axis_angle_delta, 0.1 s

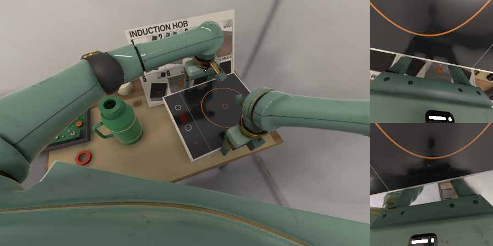R 321 -122 111, -1 -1 -100, 57 -82 0, 90. L 551 40 112, 9 7 -99, -57 82 1, 90. Base. Camera 120 12 586, 46 9 -88, 18 -98 0

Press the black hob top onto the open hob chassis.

right position: 1.8 -0.2 2.3; rotation: 0.14 -0.17 0.97 4.9; gripper: 9.0
left position: -1.2 0.4 2.0; rotation: -0.21 0.15 0.97 5.5; gripper: 9.0
base: 0.0 0.0 0.0
